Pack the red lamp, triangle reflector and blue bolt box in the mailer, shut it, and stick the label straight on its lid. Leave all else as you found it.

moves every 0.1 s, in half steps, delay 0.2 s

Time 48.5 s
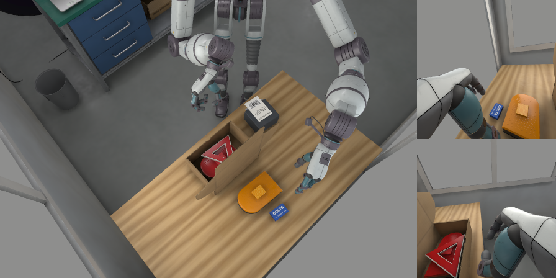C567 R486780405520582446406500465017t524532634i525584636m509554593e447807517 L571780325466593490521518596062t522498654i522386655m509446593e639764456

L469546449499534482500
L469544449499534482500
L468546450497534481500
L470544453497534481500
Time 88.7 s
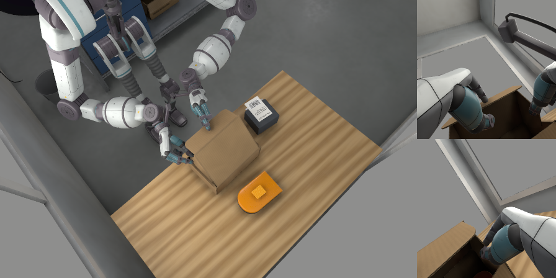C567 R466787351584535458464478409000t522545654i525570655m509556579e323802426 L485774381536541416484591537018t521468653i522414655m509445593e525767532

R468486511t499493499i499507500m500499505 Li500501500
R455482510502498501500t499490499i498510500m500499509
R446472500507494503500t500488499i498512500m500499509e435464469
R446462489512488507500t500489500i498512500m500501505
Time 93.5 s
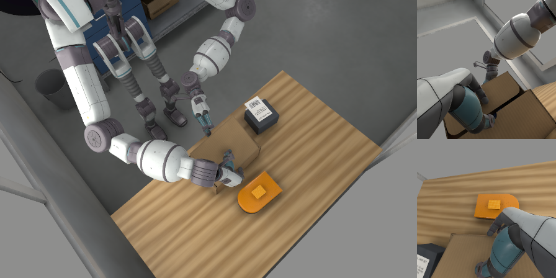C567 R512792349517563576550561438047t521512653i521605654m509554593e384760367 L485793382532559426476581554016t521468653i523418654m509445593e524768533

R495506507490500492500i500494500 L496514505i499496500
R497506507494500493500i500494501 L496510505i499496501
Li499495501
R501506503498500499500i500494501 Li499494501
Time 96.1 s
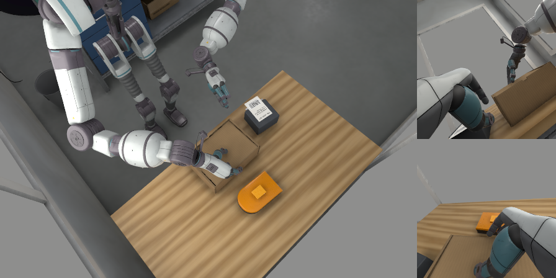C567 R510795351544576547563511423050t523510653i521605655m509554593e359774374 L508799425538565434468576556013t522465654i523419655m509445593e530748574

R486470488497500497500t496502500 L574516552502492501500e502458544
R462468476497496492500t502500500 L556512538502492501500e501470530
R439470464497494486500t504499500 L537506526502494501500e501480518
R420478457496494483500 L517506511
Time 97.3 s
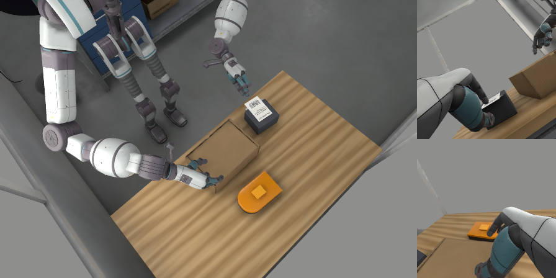C567 R489785338553571547569497427049t521511653i521605655m509554593e337770372 L527804439542567438463575555013t522465654i523419655m509445593e530738585

Rt500506500i500496499 L507500488t500497499
Rt500510500i500493499 L515500480t500493498i500504499m500500499
Rt500511500i500490500 L519500475t500499500i500501500m500501500
Rt500511500i500489500 L521498470t500502500
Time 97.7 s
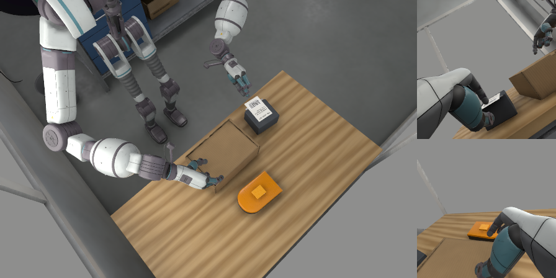C567 R489785338553571547569497427044t521514653i522603654m509554593e337770372 L528804437542567438463574555010t522463653i523419655m509445593e531738583

Rt500510500i501489500 L520498472t500497499i500504499m500500499
Rt500509500i501489500 L516500476t501489497i502512497m500501496
Rt500508500i501489500 L513500479t502484495i503516495
Rt500508500i501490500 L509498484i502512496m500500496
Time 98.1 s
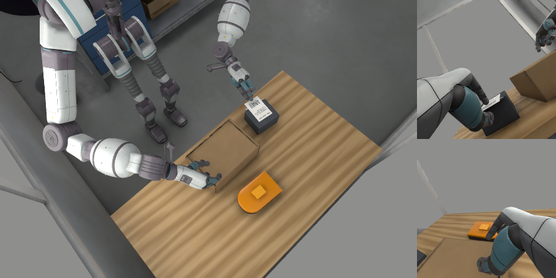C567 R489786338553571547569497427025t521527653i522590654m509554593e337770372 L533804432542567438462574555006t522461652i524423654m509446592e532740580

Rt501509500i501494500 L506498490t499510503i498490503m500499503
R500500500t500504500i500496500 L505500493t499505502i498492503m500499503
Rt500503500i500497500 Lt500499501i500499501m500499500
Rt500499500i500501500 Lt499503501i499497501m500500502
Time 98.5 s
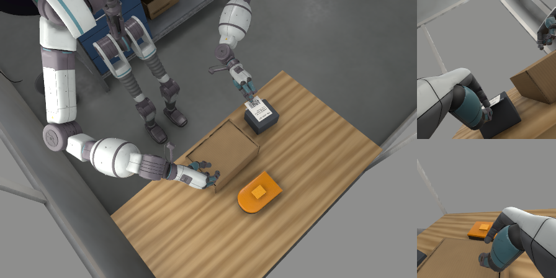C567 R489785338553571547569497427010t522536653i523579655m509554593e337770372 L534803429541567438462575555000t522456651i524429653m509446590e532741579

Rt500504499i500496499m500500499
Rt500501500i500500501m499500500 Lm500500502
Ri500500501 Lt500503501m500500501
Rt501507499i501494499m500500498 L499500502
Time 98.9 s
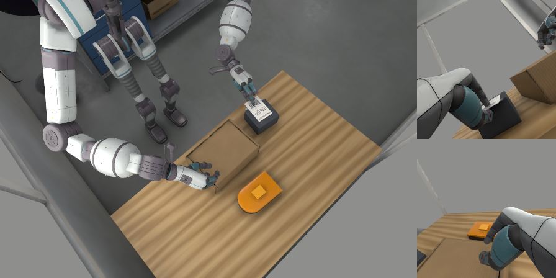C567 R489785338553571547569497427007t522538653i524577654m509554593e337770372 L534803429542567438463575555004t521459653i524424655m509446593e532741578

Rt500500501i500499500m501500500
Rt500501500
Rm500500501
hold
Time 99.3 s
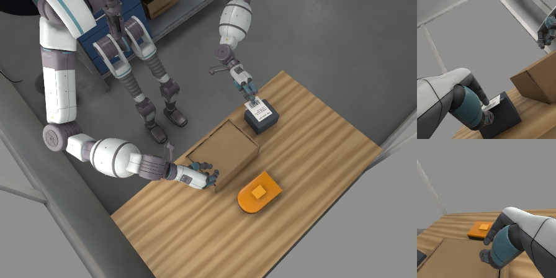C567 R489785338553571547569497427003t522541653i524575655m509554592e337770372 L534803429542567438463575555007t521462653i523423655m509446593e532741579

Rt500499500
Lt500495500i500503500
Lt500494500i500504500
Lt500494500i501505500
Lt500495500i501505500
Lt500495500i501505500
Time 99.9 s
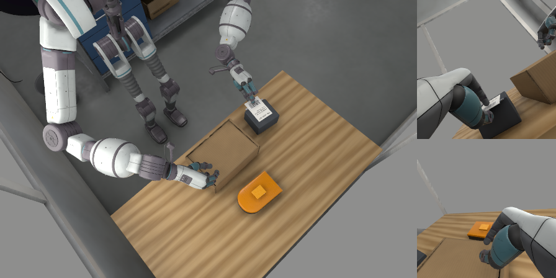C567 R489785338553571547569497427005t522540653i524576655m509554593e337770372 L534803429542567438463575555001t521457653i524426655m509446593e532741579

Lt500495500i500505500
Lt500499500i500501500
Lt500496498i500504498m500500498
L502502501t501494498i501506498m500501496
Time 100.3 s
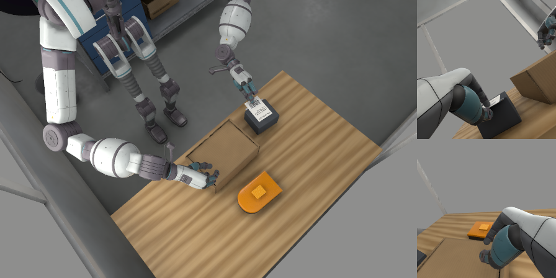C567 R489785338553571547569497427005t522540653i524576655m509554593e337770372 L534803429542567438463575555000t521453654i524429656m509446593e532741579

Li501506498
Lt500494498i501507498m500500496
Lm500500496
Lm500500496
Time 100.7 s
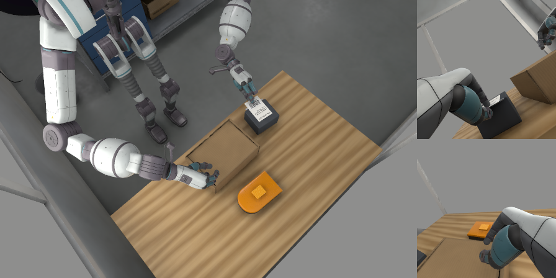C567 R489785338553571547569497427005t522540653i524576655m509554593e337770372 L534803429542567438463575555000t522452653i524430655m509447589e532741579

Lt500495499m500500496
hold
L500500500m500500497
L500496500m500499497
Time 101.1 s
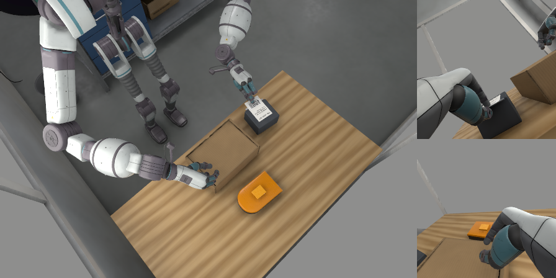C567 R489786338553571547569497427005t522540653i524576655m509554593e337770372 L534803429542566438463575555000t522452653i524430655m509446585e532741579

L500492500
L500486500e504486500
L498480504
L494472510
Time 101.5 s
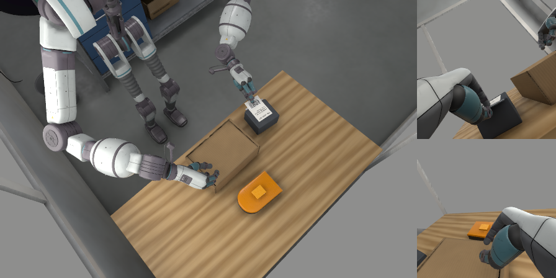C567 R489786338553571547569497427005t522540653i524576655m509554593e337770372 L534802429542567438462575555000t522451653i524430655m509445581e532740579

L485470522
L478460532
L479458530
L486458514497498501500
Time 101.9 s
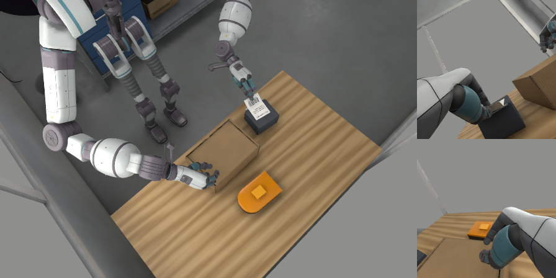C567 R489786338553571547569497427005t522540653i524576655m509554593e337770372 L532796432542567438462575555000t522450653i525433654m509445581e532736583

L499458480496496500500
L512460444493494501500e513518458
L515462415490494503500e517534431
L511464399490494503500e515544415
